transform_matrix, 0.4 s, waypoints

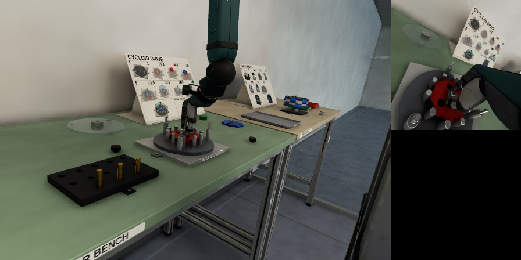R 459 -185 58, 10 5 -99, 82 -56 5, 12, tips 15 27 124, 15 64 126, 7 45 62. Base. Camera -18 490 297, 53 -81 -27, -81 -57 12
matrix: 0.558 0.825 0.095 0.459 0.825 -0.563 0.052 -0.185 0.096 0.050 -0.994 0.058; gripper: 0.012; thumb: 0.015 0.027 0.124; index: 0.015 0.064 0.126; middle: 0.007 0.045 0.062
base: 0.000 0.000 0.000

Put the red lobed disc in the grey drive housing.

matrix: 0.559 0.824 0.095 0.459 0.824 -0.565 0.049 -0.185 0.094 0.051 -0.994 0.046; gripper: 0.000; thumb: 0.016 0.039 0.121; index: 0.017 0.051 0.122
